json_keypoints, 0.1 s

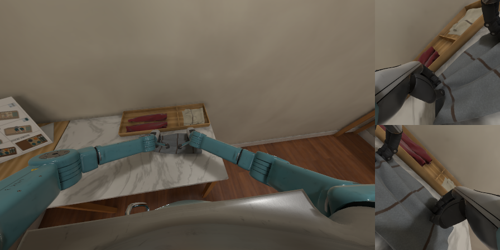R 497 -77 856, 6 0 -100, 100 1 6, 8, tips 16 37 124, 21 60 125, 4 60 125. L 507 119 854, 5 0 -100, -100 0 -5, 3, tips 15 -39 123, 21 -57 125, 4 -57 125. Base. Camera 96 -10 1534, 61 -8 -79, -13 -99 0
{"right": {"points": [490.0, -77.3, 975.3, 483.2, -77.4, 854.7, 511.3, -77.2, 856.4], "thumb": [15.5, 36.8, 123.7], "index": [21.2, 59.7, 125.5], "middle": [4.0, 60.1, 125.5]}, "left": {"points": [500.4, 119.2, 974.3, 495.0, 119.3, 853.9, 518.1, 119.3, 855.1], "thumb": [15.4, -39.1, 123.0], "index": [20.8, -57.1, 124.6], "middle": [4.3, -57.4, 124.7]}, "base": [0.0, 0.0, 0.000]}

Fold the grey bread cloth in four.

{"right": {"points": [492.6, -77.5, 973.2, 480.2, -77.6, 852.4, 517.8, -77.3, 854.4], "thumb": [14.6, 29.4, 124.7], "index": [21.2, 62.0, 125.6], "middle": [4.0, 62.2, 125.6]}, "left": {"points": [503.2, 119.6, 971.4, 491.7, 119.8, 850.6, 526.7, 119.8, 852.4], "thumb": [15.4, -31.4, 125.0], "index": [20.9, -61.7, 125.7], "middle": [4.3, -61.9, 125.7]}, "base": [0.1, 0.0, 0.000]}
